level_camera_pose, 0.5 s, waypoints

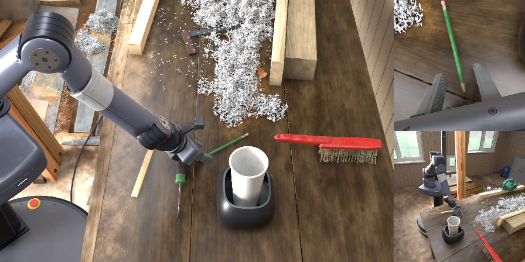R -15 1135 874, 52 79 32, 53 -1 -85, 42. Camera 1165, -2 77 64, 100 3 0
R496784468552579532553499415042

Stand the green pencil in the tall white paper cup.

R496788469552579532553499416028
